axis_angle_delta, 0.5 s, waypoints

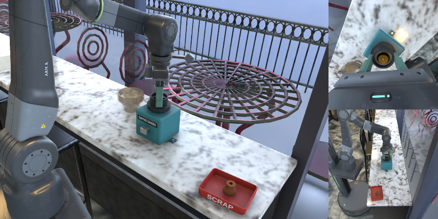R 478 32 137, 0 0 -100, -55 -84 0, 58. Camera -8 -663 574, 52 70 -49, 82 -57 4

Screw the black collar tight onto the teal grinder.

position: 0.0 0.0 0.0; rotation: 0.00 0.00 -1.00 57.9; gripper: 4.8
